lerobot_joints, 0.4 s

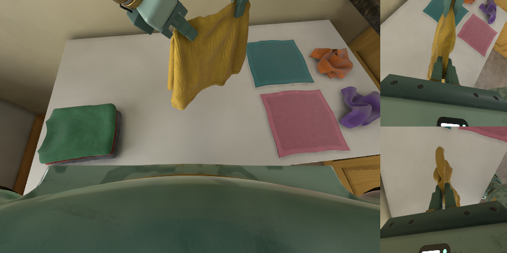R joints 117 24 -88 89 -122 127 81, 507 -104 1090, 1 -6 -100, -87 -50 2, 7. L joints 118 38 -92 126 102 -62 52, 438 3 1086, 31 -58 -75, -87 -50 2, 8. Torso joints 281. Base. Head 0 69. Camera 146 0 1289, 36 0 -93, 0 -100 0
{"right_j1.pos": 116.8, "right_j2.pos": 23.8, "right_j3.pos": -88.2, "right_j4.pos": 88.9, "right_j5.pos": -121.6, "right_j6.pos": 126.9, "right_j7.pos": 81.4, "right_grip.pos": 7, "left_j1.pos": 117.8, "left_j2.pos": 37.9, "left_j3.pos": -92.0, "left_j4.pos": 125.9, "left_j5.pos": 102.2, "left_j6.pos": -61.8, "left_j7.pos": 52.1, "left_grip.pos": 8, "t1.pos": 280.6, "forward.pos": 0.0, "left.pos": 0.0, "turn_left.pos": 0.0, "pan.pos": 0.1, "tilt.pos": 68.8}

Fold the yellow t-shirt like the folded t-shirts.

{"right_j1.pos": 118.7, "right_j2.pos": 24.9, "right_j3.pos": -92.0, "right_j4.pos": 87.4, "right_j5.pos": -120.9, "right_j6.pos": 125.0, "right_j7.pos": 66.7, "right_grip.pos": 6, "left_j1.pos": 123.1, "left_j2.pos": 27.6, "left_j3.pos": -95.5, "left_j4.pos": 126.3, "left_j5.pos": 94.1, "left_j6.pos": -66.7, "left_j7.pos": 80.2, "left_grip.pos": 5, "t1.pos": 280.6, "forward.pos": 0.0, "left.pos": 0.0, "turn_left.pos": 0.0, "pan.pos": 0.1, "tilt.pos": 68.8}
